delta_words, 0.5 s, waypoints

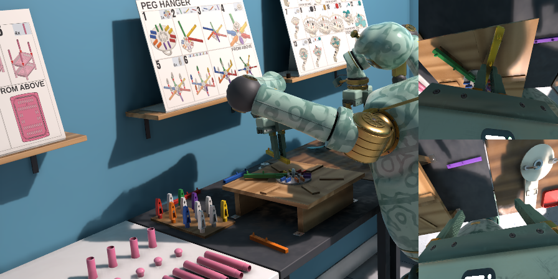R 443 420 1701, 0 100 1, 69 -1 72, 110. L 175 465 1591, 6 99 -15, 92 0 40, 11. Base. Camera 610, -2 24 97, 100 9 0

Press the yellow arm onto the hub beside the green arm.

R right 0 L right 8 down 5 near 22 tipnear 3 cw 7 tipright 1 close 11 B500500500
